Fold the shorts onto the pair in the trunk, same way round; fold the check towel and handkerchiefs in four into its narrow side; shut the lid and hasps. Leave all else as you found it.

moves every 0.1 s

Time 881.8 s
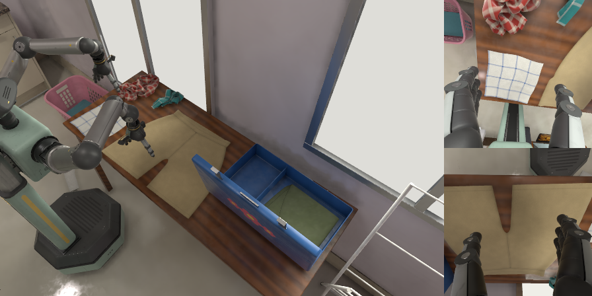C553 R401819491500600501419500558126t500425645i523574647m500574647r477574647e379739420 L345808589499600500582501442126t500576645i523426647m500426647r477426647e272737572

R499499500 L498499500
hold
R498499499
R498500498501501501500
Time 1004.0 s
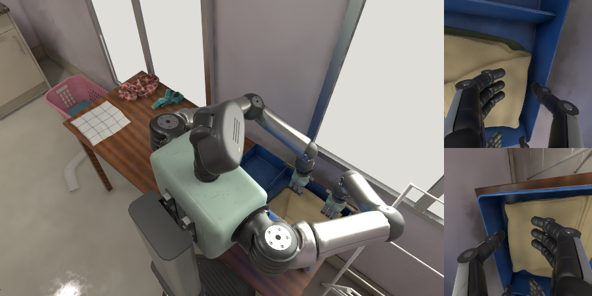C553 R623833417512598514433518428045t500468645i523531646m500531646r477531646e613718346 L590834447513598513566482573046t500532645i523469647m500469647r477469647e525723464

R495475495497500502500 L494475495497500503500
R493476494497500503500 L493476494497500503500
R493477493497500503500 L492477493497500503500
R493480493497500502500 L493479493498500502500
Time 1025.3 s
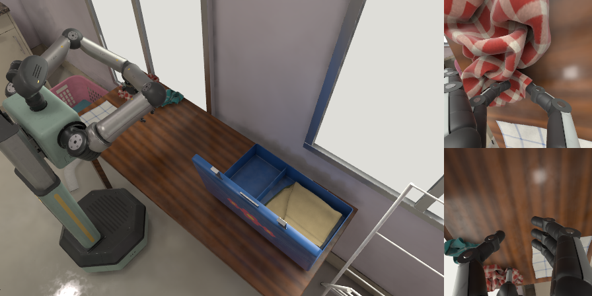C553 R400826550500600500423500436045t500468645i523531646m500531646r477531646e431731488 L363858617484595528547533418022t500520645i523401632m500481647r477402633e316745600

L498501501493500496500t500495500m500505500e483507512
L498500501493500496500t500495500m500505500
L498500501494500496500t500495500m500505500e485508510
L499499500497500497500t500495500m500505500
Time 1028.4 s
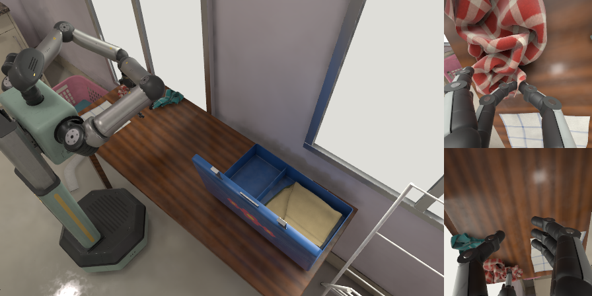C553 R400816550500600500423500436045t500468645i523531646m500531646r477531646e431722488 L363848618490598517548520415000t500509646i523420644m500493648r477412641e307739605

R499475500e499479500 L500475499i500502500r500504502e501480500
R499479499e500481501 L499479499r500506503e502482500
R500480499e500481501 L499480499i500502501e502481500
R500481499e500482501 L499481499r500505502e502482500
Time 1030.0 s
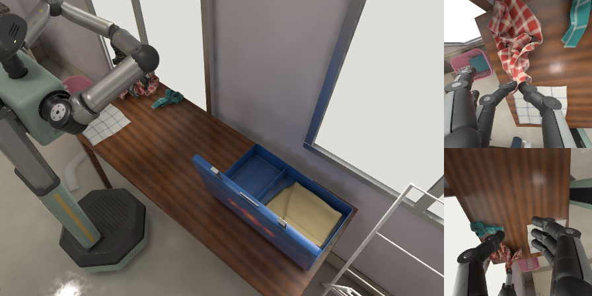C553 R400781550500600500423500436045t500468645i523531646m500531646r477531646e431687487 L363813618490598517548520415000t500509646i523422646m500493648r477422645e306704605

R500482500e500482502 L499481499e503483500
R500486499e501484503 L500485500e504486500
R499491499e501490502 L500491500e504491500
Re500497502 L499497499
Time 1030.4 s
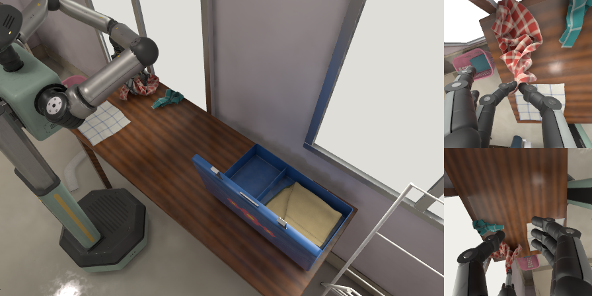C553 R400776550500600500423500436045t500468645i523531646m500531646r477531646e431680488 L363808618490598517548520415000t500509646i523422646m500493648r477422645e307698605

hold
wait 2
L499498499
hold
hold
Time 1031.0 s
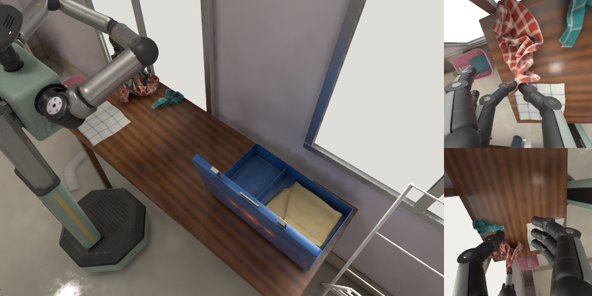C553 R400776550500600500423500436045t500468645i523531646m500531646r477531646e431680488 L363808618490598517548520415000t500509646i523422646m500493648r477422645e307698605

hold
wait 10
R499500498 L499495499500499499500
R500501497 L499491500500497498500
R500502496 L498487500500494497500
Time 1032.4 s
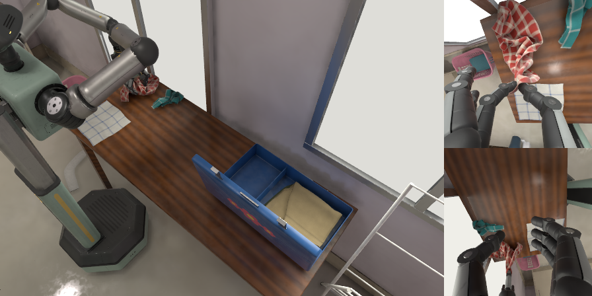C553 R400776550500600500423500436045t500468645i523531646m500531646r477531646e431681488 L363807618491598517550519415000t500509646i523422646m500493648r477422645e306697606

R500503496 L498484500500493496500
R501504495501499500500 L499480501500491495500
R501506494 L498476501500489495500
R501507493500499500500 L498472500500487494500
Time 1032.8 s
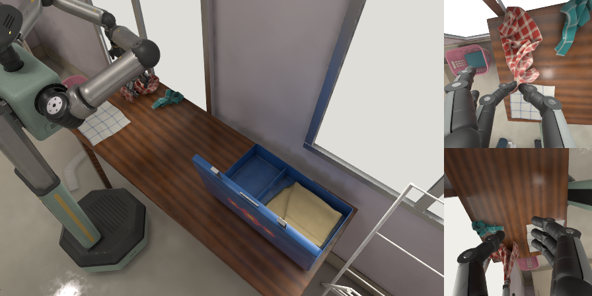C553 R400778548500600500424500435045t500468645i523531646m500531646r477531646e433682486 L362798619496599516563515424000t500509646i523423646m500493648r477422645e300693607

R502508492500498500500 L498468501500486493500
R502508492 L498468501500486492500
R502508491500499500500 L498467501500485492500
R501508491 L498468500500485493500
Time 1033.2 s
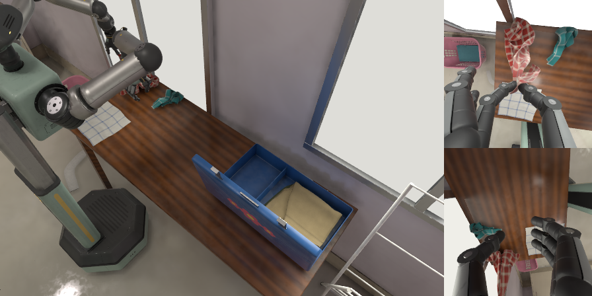C553 R402782546500600500425500434045t500468645i523531646m500531646r477531646e435684484 L362786619503599516578508437000t500508646i523423646m500493648r477422645e290688608

R502508492500498500500 L499468499500485493500
R503508492 L499468499501485492500
R502508492500499500500 L499468500501485492500e486482495
R501508492500499500500 L498468499500485493500e489478492
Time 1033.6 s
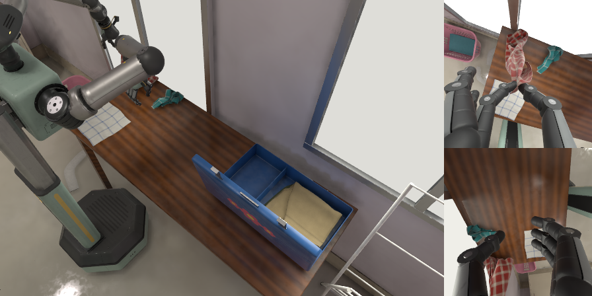C553 R403786542500600500427500432045t500468645i523531646m500531646r477531646e436686482 L362771620512597519592497460000t500508646i523423646m500493648r477422645e282682607

R502509491500498500500 L498467498500485492500e488483493
R502509491 L498468499500486491500e485490496
R502508493501499500500 L498468499499487491500e483493498
R502508493 L498468498499487490500e483494498
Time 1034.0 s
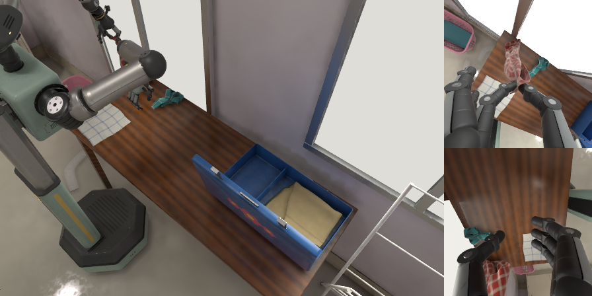C553 R404790539500600501428500431045t500468645i523531646m500531646r477531646e438689480 L362756620520595522597484481000t500508645i523423646m500493648r477422645e275676605

R502508492500498500500 L499469497500487490500e484489494
R502508491 L499468497500486490500e485484491
R502508491500499500500 L499468497499486490500e485487492
R502508491500499499500 L499468496499487489500
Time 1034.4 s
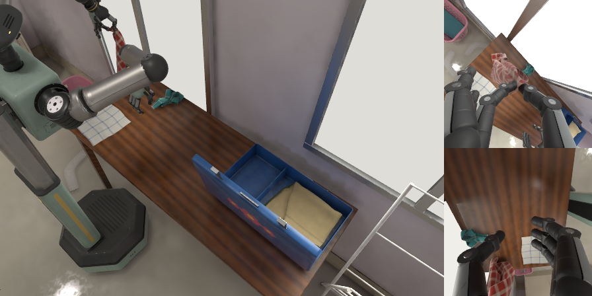C553 R405794536500600500429500429045t500468645i523531646m500531646r477531646e439691478 L362743619529592527595469502000t500508645i523423646m500493648r477422645e267670602

R502508492500498499500 L499469496500487490500
R502508493500498500500 L498469497500487490500
R502508492 L499470495500487490500e490488491
R502508492500499500500 L499469495500487490500e490483487
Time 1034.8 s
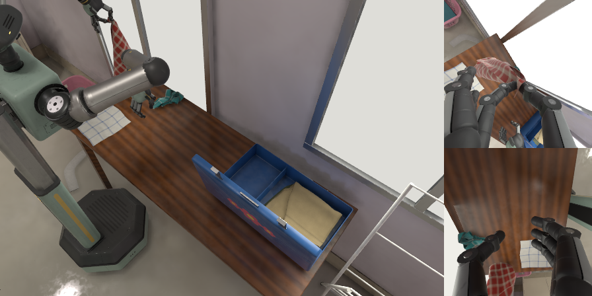C553 R406798533500600500431500428045t500468645i523531646m500531646r477531646e441693476 L362730618538586534587454520000t500508645i523423646m500493648r477422645e261666599

R502509491 L499468494500487489500e492486489
R502509492500498500500 L499469494500487490500e495491492
R502508492 L499470495499487490500m500523488e497491492
R502508492500499500500 L499470494499487490500e497488489
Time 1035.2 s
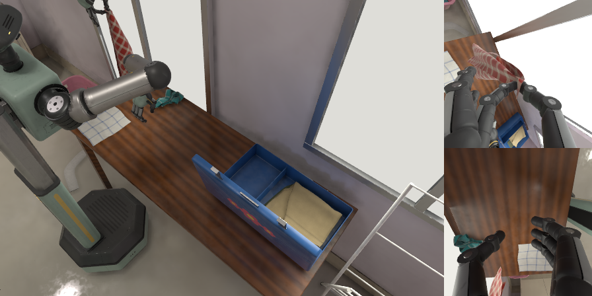C553 R408803529500600500433500426045t500468645i523531646m500531646r477531646e442696475 L362716616543580542572442537000t500508645i523423646m500494648r477422645e257661594

R502508492501499500500 L499470493500487490500e497483484
R502507492501499500500 L499473493500488491500e499484485
R502506493500499500500 L499476494500489492500e501489490
R501505495500499500500 L500480495500491493500e502493493
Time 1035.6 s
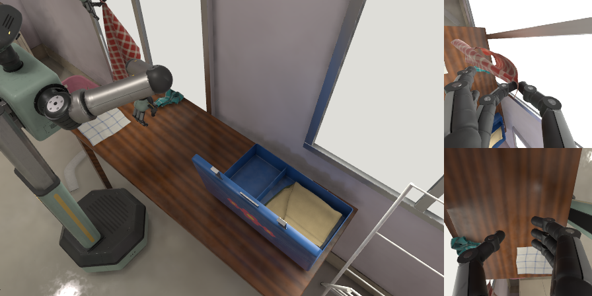C553 R409806526500600501434500425045t500468645i523531646m500531646r477531646e443698472 L361704614546574550555433549000t500508645i523423646m500493648r477422645e256655588

R501504497500499500500 L500484497500493495500
R500503497 L499488498500495496500
R500502497 L498491498500496497500
L498495498
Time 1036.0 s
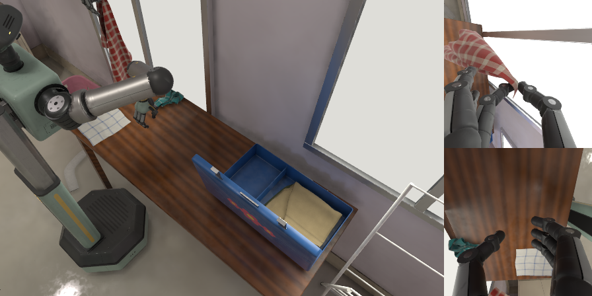C553 R409808525500600500435500424045t500468645i523531646m500531646r477531646e443699471 L362698614546571554546429554000t500508645i523423646m500493648r477422645e256653586

hold
hold
hold
hold
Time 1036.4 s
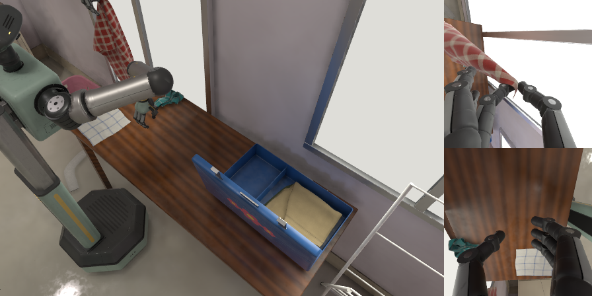C553 R409808525500600500435500424045t500468645i523531646m500531646r477531646e444699471 L362698613546571554546429554000t500508645i523423646m500493648r477422645e257653586

hold
L499499498
hold
hold
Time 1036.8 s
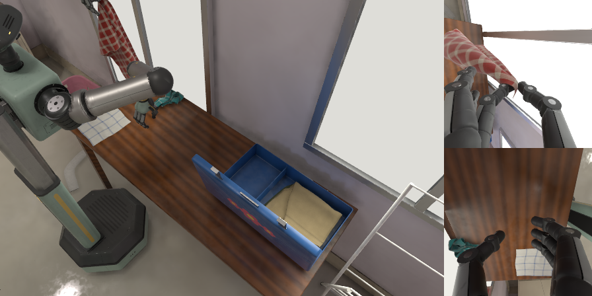C553 R409808525500600500435500424045t500468645i523531646m500531646r477531646e444699471 L362698613546571554546429554000t500508645i523423646m500493648r477422645e257653586

hold
hold
hold
hold
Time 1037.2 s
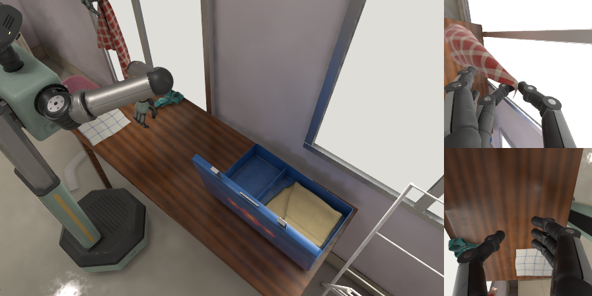C553 R409808525500600500435500424045t500468645i523531646m500531646r477531646e444699471 L362698613546571554546429554000t500508645i523423646m500493648r477422645e257653586

hold
hold
hold
hold
